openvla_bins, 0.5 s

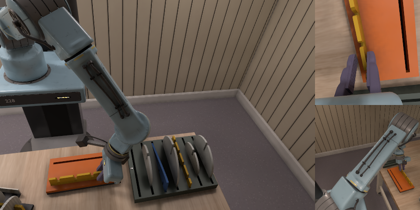R -167 191 654, -55 70 46, -23 -66 72, 18. Camera 641, 10 -74 -66

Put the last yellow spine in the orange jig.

161 88 114 132 92 98 64
